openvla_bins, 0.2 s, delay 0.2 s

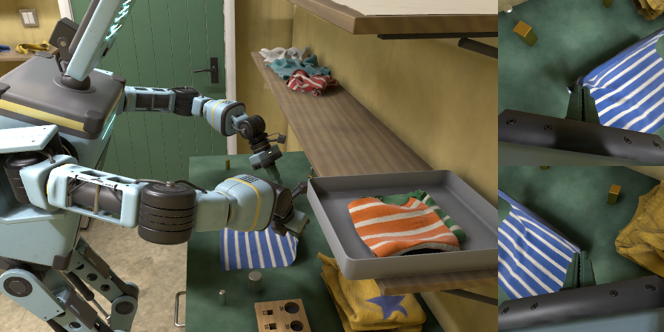R 128 184 1110, 34 52 78, 79 29 -54, 2. L 98 57 1366, 42 90 9, -63 36 -69, 2. Base. Camera 1600, 0 -88 -47

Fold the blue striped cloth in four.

134 129 129 130 129 125 2 133 129 129 127 128 125 4 128 128 128
